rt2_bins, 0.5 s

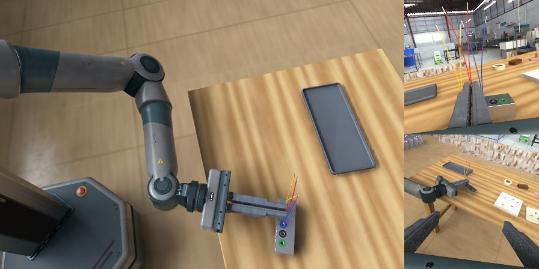R 561 -21 293, 33 75 -57, 91 -41 -1, 128. L 701 422 71, 91 40 -6, 40 -92 0, 4. Camera 703 231 748, -33 34 -88, 83 55 -10

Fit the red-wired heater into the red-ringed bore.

0 128 128 128 128 128 128 0 128 128 125 128 128 128 254
